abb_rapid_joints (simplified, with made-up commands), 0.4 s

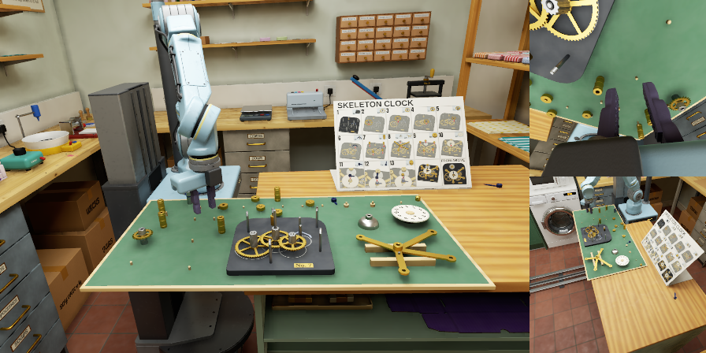R joints 77 23 4 110 -17 55 -39, 190 -438 128, 0 0 -100, -74 -67 0, 28. Torso joints 521. Base. Camera 363 -1150 482, -6 92 -38, 100 4 -5
MoveAbsJ [76.9,23.0,4.3,109.8,-16.7,55.4,-38.6], v10, fine, tool0;
g_MoveTo 27.8;
Set_torso [521.4];
Set_base [0.0,0.0,0.0];

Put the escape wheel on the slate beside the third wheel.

MoveAbsJ [85.9,20.7,0.9,117.5,-13.3,49.1,-44.7], v300, fine, tool0;
